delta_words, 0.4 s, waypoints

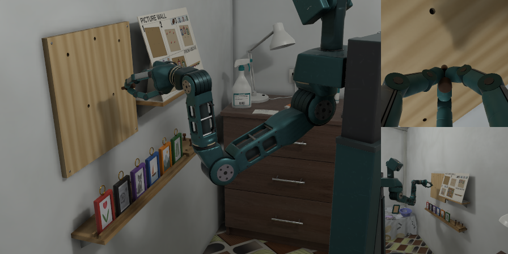R -193 304 1299, -91 27 31, -16 46 -88, 4, tips 0 -10 152, 9 5 152, -9 5 151. Base. Camera 1473, -1 32 95, 100 4 0

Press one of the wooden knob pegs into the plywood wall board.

R left 50 up 68 near 68 tipaway 4 cw 1 tipleft 8 close 4t501512493i485487488m509495495 B500500500
